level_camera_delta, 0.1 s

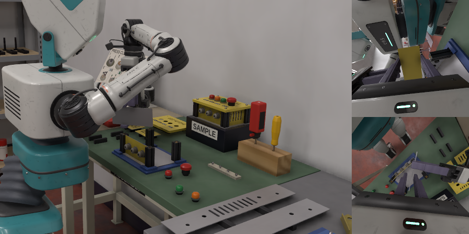R -140 389 1547, 0 100 0, 24 0 97, 23. L -174 447 1570, -27 10 -96, 6 99 8, 69. Base. Camera 598, 1 27 96, 100 -3 0

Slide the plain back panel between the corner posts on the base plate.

R500500500500500500500 L504496489492497505490 B500500500
